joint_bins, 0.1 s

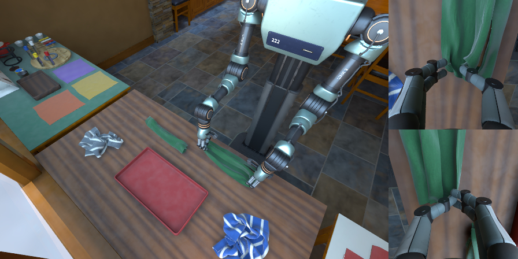R joints 9 -4 77 6 -77 -1, 495 -167 820, 14 17 -98, 99 -1 14, 0, tips 0 -2 142, 12 3 144, -12 5 145. L joints 15 -7 68 3 -79 0, 511 134 820, 7 -18 -98, -100 1 -7, 23, tips 0 21 145, 12 -19 147, -12 -20 147. Torso joints 867. Base. Camera 998 148 1724, -49 -38 -78, -61 79 0

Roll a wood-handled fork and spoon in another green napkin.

128 128 128 128 128 128 0 128 128 128 128 128 128 128 128 128 131 127 124 126 127 129 62 128 129 128 128 127 128 128 127 127 128 128 128 128
